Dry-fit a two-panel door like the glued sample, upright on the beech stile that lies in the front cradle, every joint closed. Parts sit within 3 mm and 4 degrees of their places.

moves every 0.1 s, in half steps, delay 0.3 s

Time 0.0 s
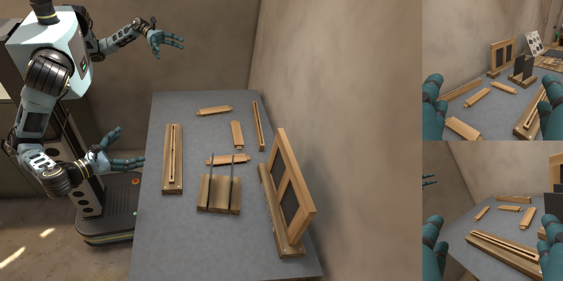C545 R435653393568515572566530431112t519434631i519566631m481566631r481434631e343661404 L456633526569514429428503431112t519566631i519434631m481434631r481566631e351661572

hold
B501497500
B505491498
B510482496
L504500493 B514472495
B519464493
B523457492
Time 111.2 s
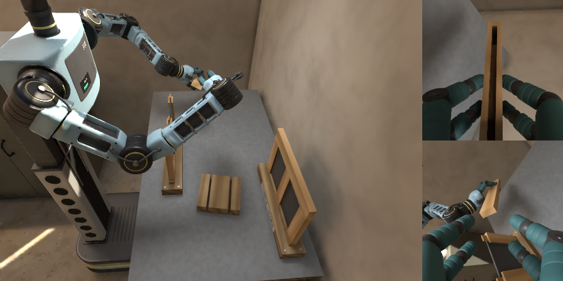C545 R502626443482549585555577467040t519472631i519528631m481528631r481472631e447637372 L490670521568558544540419543013t518515630i519486630m481485630r481514630e403621553

R496498553486512539500 L515432414491508456500e532530471
R493502553486514539500 L513428410493508454500
R491504549486514534500 L510426407493508454500
R490504539490510529500 L506426410491508456500
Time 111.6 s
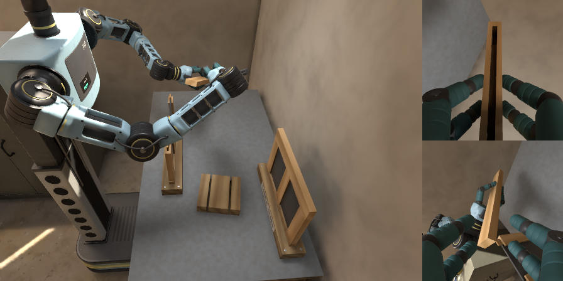C545 R503625451476551582534584457040t519472631i519528631m481528631r481472631e451631378 L494660507583540538522413545013t518515630i519486630m481485630r481514630e406626550

R491502528494508520500 L503430417491506460500
L500444432492504468500
L499458451493504478500
R496498499499500502500 L497476472496502488500
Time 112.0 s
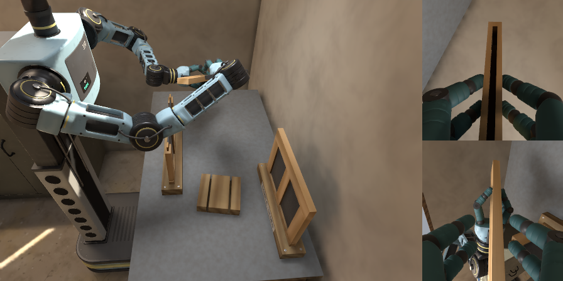C545 R502626460471552580514585450040t519472631i519528631m481528631r481472631e453627384 L496647492592519533501413549013t518515630i519486630m481485630r481514630e412632543

R496498499e500496510
hold
hold
hold
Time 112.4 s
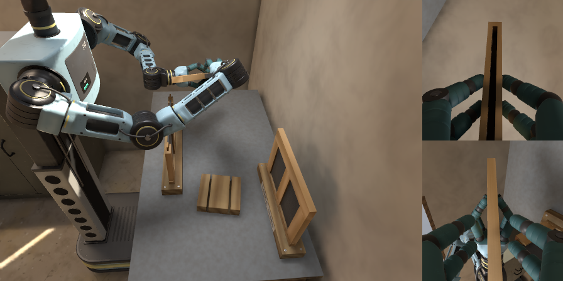C545 R501626461471552580510585449040t519472631i519528631m481528631r481472631e453626386 L497641484595509531491415552013t518515630i519486630m481485630r481514630e416636538

hold
hold
hold
R496498495 Lt500476488i500539472m500539472
hold
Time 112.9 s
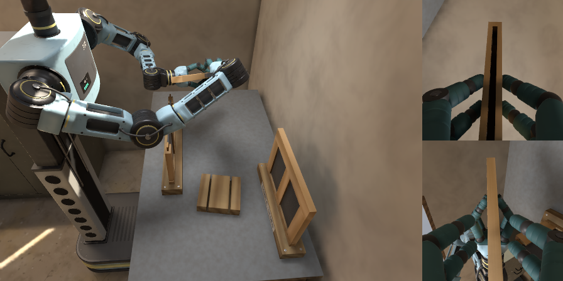C545 R501626461470552580510585448040t519472631i519528631m481528631r481472631e453626387 L497640484595509531491415552013t518515630i519486630m481485630r481514630e416636538

hold
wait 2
R492502502501500498500t500504499i500496499m500496499r500504499
R487506505502500497500t500512497i500483496m500483496r500517496
R477512513504500498500t500505499i500493499m500493499r500507499
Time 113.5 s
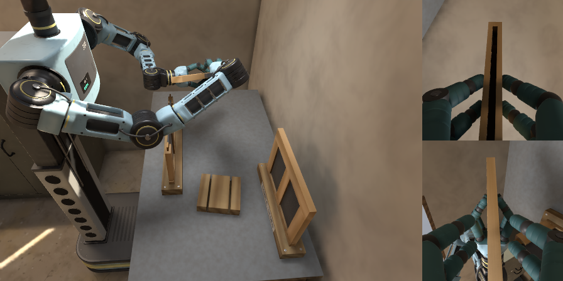C545 R501626461470552580510585448040t519472631i519528631m481528631r481472631e453626386 L497640484595509531491415552013t518515630i519486630m481485630r481514630e416636538

R468518519504500498500t500513496i500481494m500481494r500519494
R463520523t500495502i500507502m500507502r500493502
R463520523
R463518523m500513504r500487504
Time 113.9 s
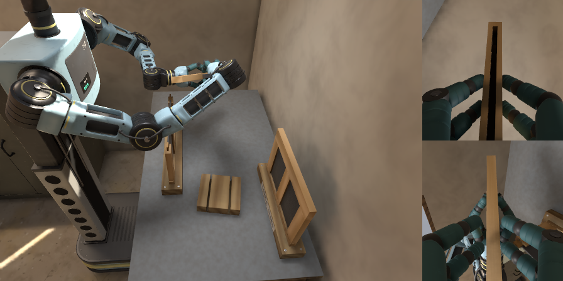C545 R499627462471552581511586449022t519480630i519518629m481518629r481482629e452628386 L497640484595509531491415552013t518515630i519486630m481485630r481514630e416636538

R465518522
R473512518t500499500m500503501r500497501
R479508513
R487504505m500499500r500501500
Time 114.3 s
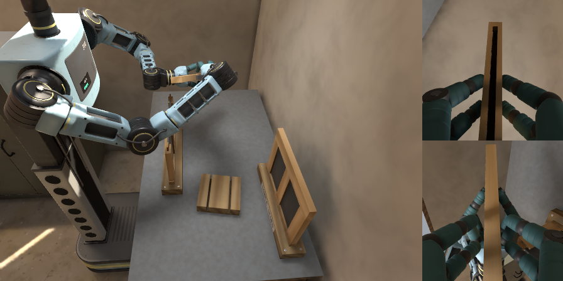C545 R494631466471551581511586450031t519476631i519523631m481523631r481477631e448634387 L497640484595508531491415552013t518515630i519486630m481485630r481514630e416636538

hold
hold
Rt500506500i500494500m500493500r500507500
Rt500512500i500488500m500488500r500512500
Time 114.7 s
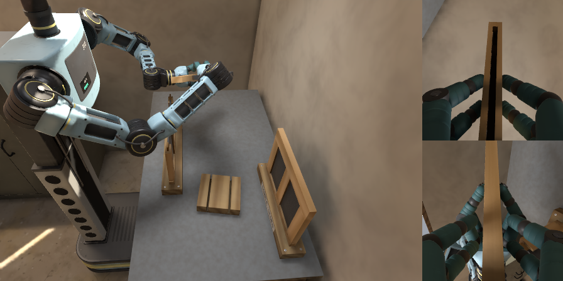C545 R490633469471551581511586450034t519475631i519525631m481525632r481475632e446636388 L497640484595509531491415552013t518515630i519486630m481485630r481514630e416636538

Rt500509500i500491500m500491500r500509500
Rt500508497i500488496m500487495r500513495
Rt500517491i500475487m500473486r500526486
Rt500526485i500463475m500461474r500538474
Rt500527485i500462474m500460473r500539473
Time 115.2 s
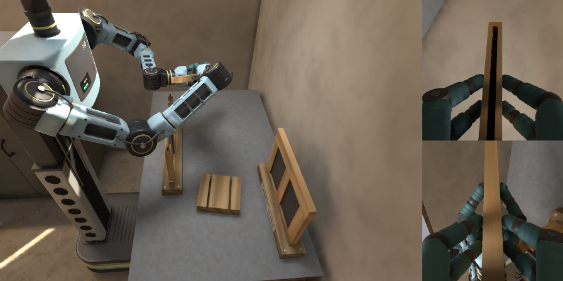C545 R490633469471551581511586450018t519483632i519517631m481517632r481483632e446636388 L497640484595509531491415552013t518515630i519486630m481485630r481514630e416636538

R498498496501500498500i500462474m500460472r500539473
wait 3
Lt500487495i500522489m500522489r500479490
Lt501500500i500501500m500501500r500501500
Lt500502500i500498500m500498500r500502500
Lt500504500i500496500m500496500r500504500
hold
hold
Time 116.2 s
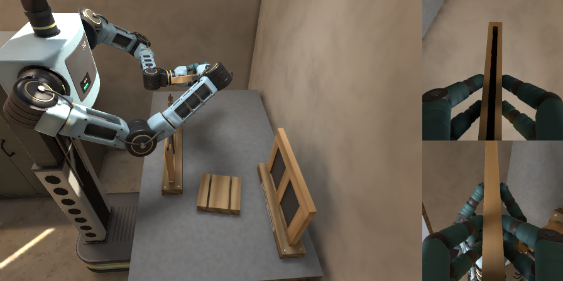C545 R490633469471551581512586450013t519485630i519515630m481515630r481486630e446637388 L497640484595509531491415552016t519516630i519484631m481483631r481515630e417636538

Li500498500m500498500
Lt500502501i500498500m500498500r500502501
L494500498t500511501i500489500m500489500r500512501
L487500498t500511501i500489500
L473504501
L457506502r500505500
R495498497501498498500 L447510507
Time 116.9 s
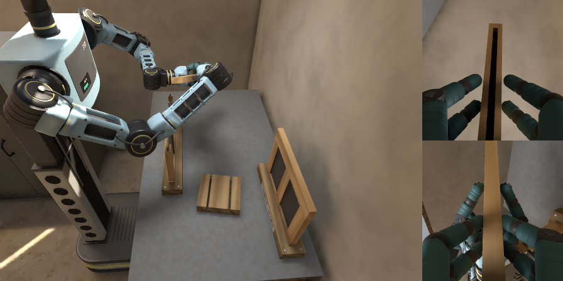C545 R490633469472551581512586450013t519486630i519515630m481515630r481486630e446637388 L497640484595509531491415552024t518520630i519480631m481479631r481519630e416636538

R494498494501496496500 L443512512502502501500t500501500
R490498486501494488500 L452516521505506503500
R486500478500490478500 L470520537509512508500
R481502470501486470500 L492524555514520515500
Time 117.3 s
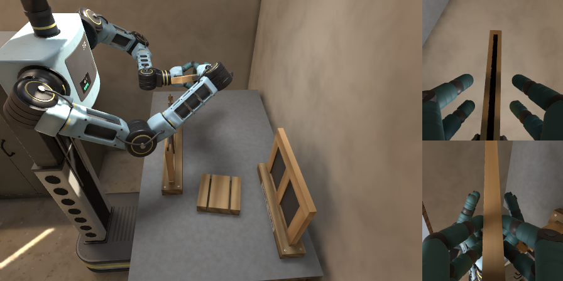C545 R490633469471551581512586450013t519486630i519515630m481515630r481486630e446637388 L492641484595509531491415552044t518530631i519470631m481469631r481530631e413636540

R479504464502482465500e491516477 L509526572517526521500
R475506462503480463500 L519522578519530522500
R473508458501480462500 L521514579519532522500
R469510453500478461500 L516504576517534521500
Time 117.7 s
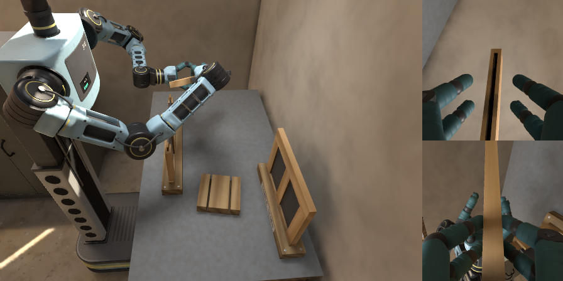C545 R489633466472553580521585451013t519486630i519515630m481515630r481486630e446638385 L485644489596511526496413549045t518531631i519469631m481469631r481531631e406631547

R467514449500478461500 L511492573517536521500
R464518446500478461500 L504478568515540520500
R463520448500478461500 L498466564517542518500
R461520447500478461500 L489454555513544516500
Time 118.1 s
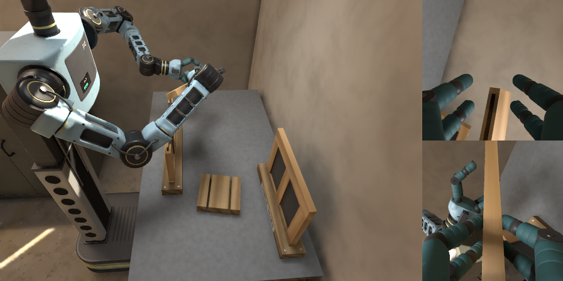C545 R485635459476559578546577456013t519486630i519515630m481515630r481486630e443642380 L489649503597522509517409537046t518531631i519469631m481469631r481531631e395613558

R462522450499478463500e470524458 L480444544512544515500
R460522451500476464500 L473434533508546513500
R461522454500476464500 L467428521507548512500
R461520454500474461500t500525486i500462473 L464428507503548509500
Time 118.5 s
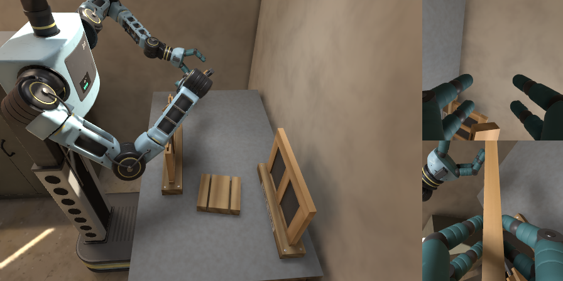C545 R479638451481564575568563463013t519486630i519515630m481515630r481486630e439646371 L490645514594533489534409523046t518531631i519469631m481469631r481531631e381595561

R461518457501474460500 L462432496503546507500
R465516462500474461500 L461438486503546507500
R466514468500474464500 L461444479503548507500e488456482
R469510471502474465500 L461450471502550508500
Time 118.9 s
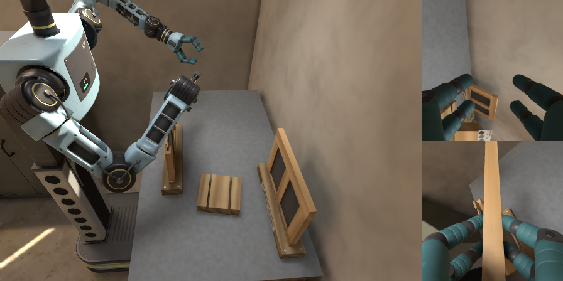C545 R473642443486567572584547473013t519486630i519515630m481515630r481486630e433650364 L485634518585540467545411509046t518531631i519469631m481469631r481531631e371581558

R471508475503474463500 L463458465500550507500
R472506476503474463500e471506471 L464466461499550504500
R473508479502474465500 L468476459499548504500
R478512483501476470500 L470484458501548503500
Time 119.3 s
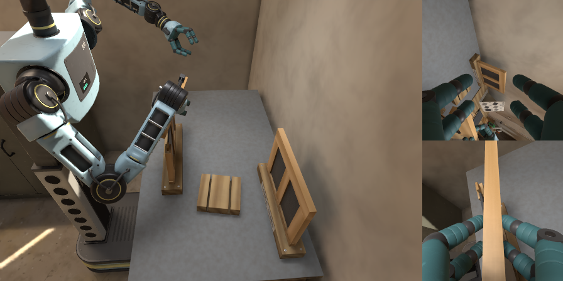C545 R468645438491570571596526487013t519486629i519515630m481515630r481486630e428652356 L478625515572544447549413495046t518531631i519469631m481469631r481531631e368572554

R483518486501482477500 L473492455501548503500
R490520490501488484500 L477498453501548503500
R494520494 L478504451501548503500
R495516497 L480512450499548502500
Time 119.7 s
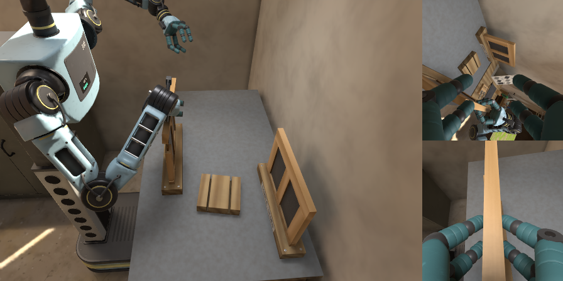C545 R464646435495570571600506501013t519486629i519515630m481515630r481486630e424653351 L472620508553546429549415481046t518531631i519469631m481469631r481531631e370572555

L483520450499548502500
L485526451500548500500
L486530452500548500500
L490534454500544500500
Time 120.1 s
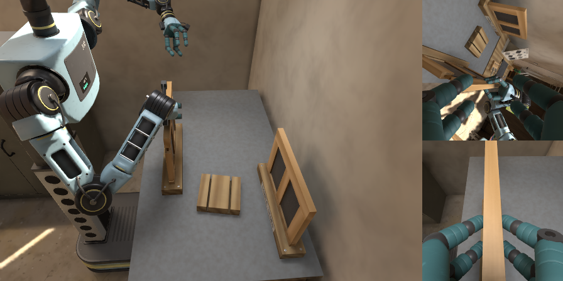C545 R463649434496570571600499506013t519486629i519515630m481515630r481486630e420653348 L469620501534548419544416469046t518531631i519469631m481469631r481531631e377579558

L492534458501540498500
L494530462501534498500
L495522468501528498500
L496514478500518500500
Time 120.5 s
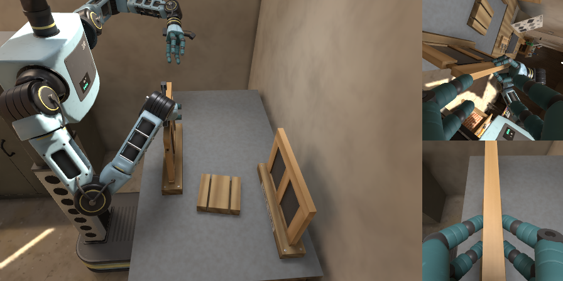C545 R462650434496571571600499507013t519486629i519515630m481515630r481486630e420653348 L466625493509547412533416458046t518531631i519469631m481469631r481531631e388601560

Rt500524487m500460471
L494502494
R498498499
hold
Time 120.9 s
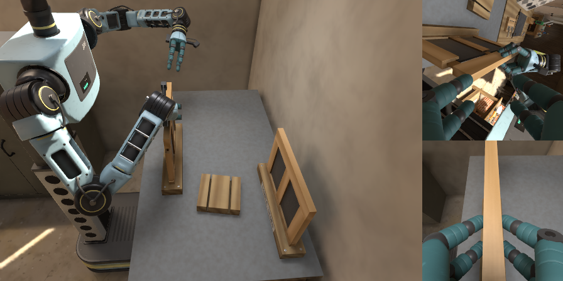C545 R462650434496571571600499507013t519486629i519515630m481515630r481486630e420653348 L465630487491547412524415452046t518531631i519469631m481469631r481531631e397615557

hold
hold
hold
R497500498
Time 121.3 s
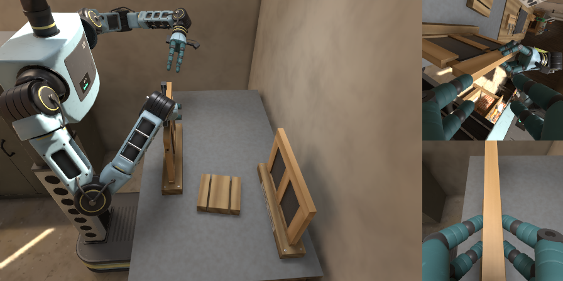C545 R463650434496570571600499507013t519485629i519515630m481515630r481486630e420653348 L465631487490547412523415452046t518531631i519469631m481469631r481531631e397616557

R496502499
R496506502501502498500
R496510502
R497516501
R497518498
R497518498
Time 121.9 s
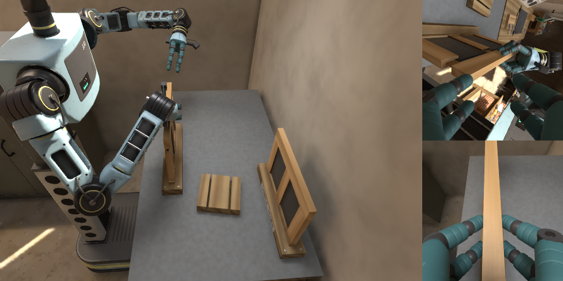C545 R462651434496570571600499506013t519485630i519515630m481515630r481486630e420654348 L465631486490547412523415452046t518531631i519469631m481469631r481531631e397616557

R497518498
R497518498
R498516496
R499514497
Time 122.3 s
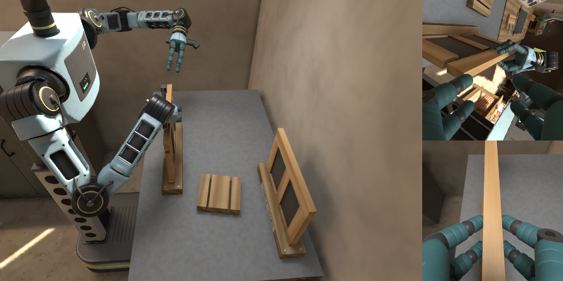C545 R462654434497570571600499506013t519485630i519515630m481515630r481486630e418654348 L465631487490547412523415452046t518531631i519469631m481469631r481531631e397616557

R499510497
hold
hold
Rt500519491i500469481m500468480r500531482
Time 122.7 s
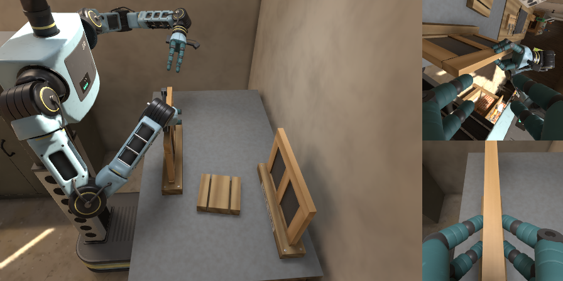C545 R462657434497570571600499506013t519485630i519515630m481515630r481486630e416655347 L465631487490547412523415452046t518531631i519469631m481469631r481531631e397616557

Rt500507497i500488495m500488495r500511495 L499500497
Rt500499500i500501500m500501500r500499500
Rt500497500i500503500m500503500r500497500
Rt500497500i500504500m500504500r500497500
hold
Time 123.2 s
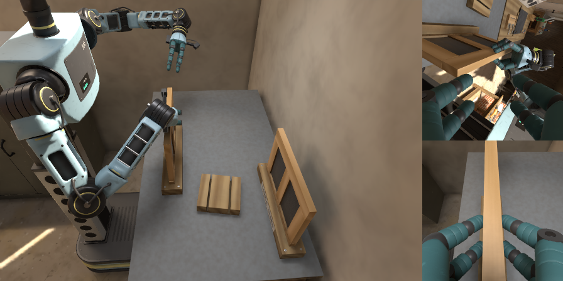C545 R462657434497570571600499506015t519485630i519515630m481515630r481485630e416655347 L465631487490547412523415452046t518531631i519469631m481469631r481531631e397616556

hold
Rt500498500i500502500m500502500r500497500
Rt500493501i500507501m500507501r500492501
R498494496t500491501i500509500m500509500r500490500
R497486493t500492501i500508501m500508500r500492500e504502505
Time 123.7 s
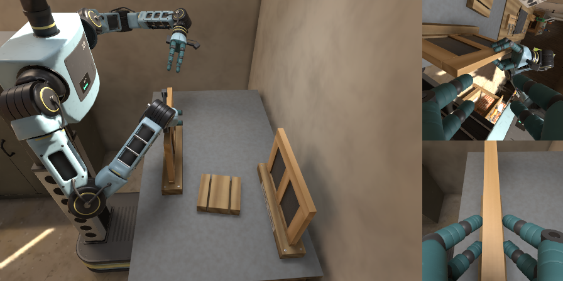C545 R462658434497570571600499506022t519481630i519519630m481519631r481481630e416655347 L465631486490547412523415452046t518531631i519469631m481469631r481531631e397616556

R498472489r500495500
R499460487
R500446483
R499436480
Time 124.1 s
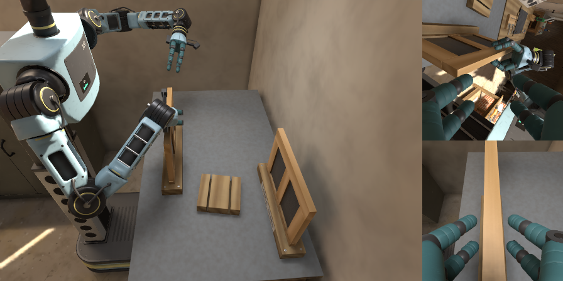C545 R462657434497570571600499506037t519473631i519527631m481527631r481473631e416655347 L465631486490547412523415452046t518531631i519469631m481469631r481531631e397616556

R498428474
R499424473e537480503
R499422470e538478504
R499426473e541470494
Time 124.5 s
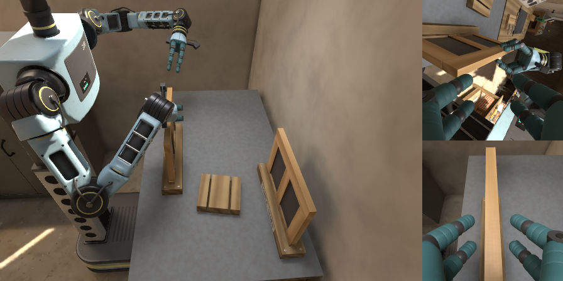C545 R462649431497570571600498506041t519471631i519529631m481529631r481471631e420653347 L465631486490547412523415452046t518531631i519469631m481469631r481531631e397616556

R499442477e536468483
R498458482e526470479
R498476489e516480484
Re507488493
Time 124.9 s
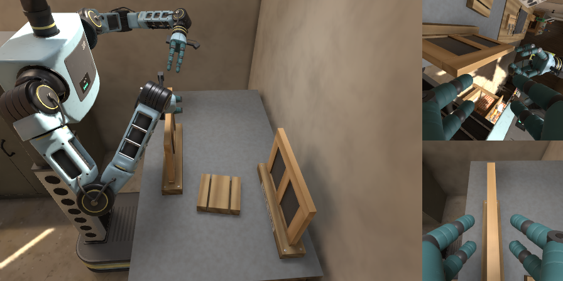C545 R463636427497570571600498505041t519471631i519529631m481529631r481471631e426649346 L465631486490547412523415452046t518531631i519469631m481469631r481531631e397616556

hold
hold
hold
hold
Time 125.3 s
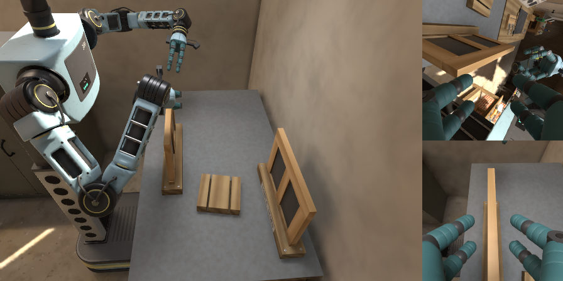C545 R463631425497570571600498505041t519471631i519529631m481529631r481471631e429645343 L465631486490547412523415452046t518531631i519469631m481469631r481531631e397616556

hold
R498500499
hold
hold
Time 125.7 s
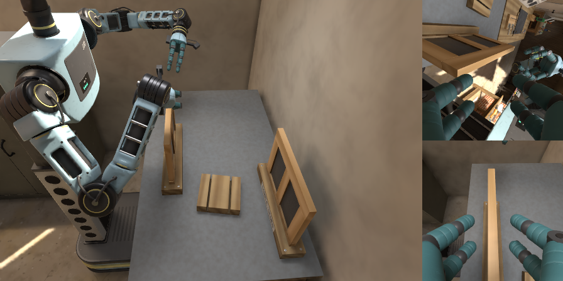C545 R463631425497570571600499506041t519471631i519529631m481529631r481471631e429645343 L465631486490547412523415452046t518531631i519469631m481469631r481531631e397616556

R498500499
hold
hold
hold
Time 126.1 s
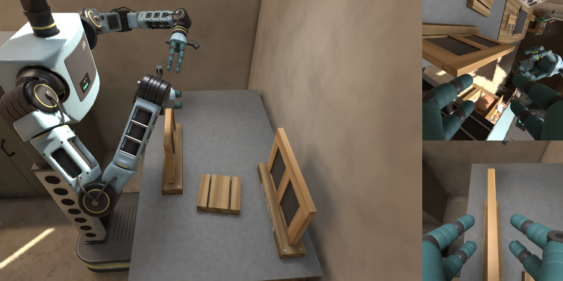C545 R463631425497570571600499506041t519471631i519529631m481529631r481471631e429645343 L465631486490547412523415452046t518531631i519469631m481469631r481531631e397616556

done
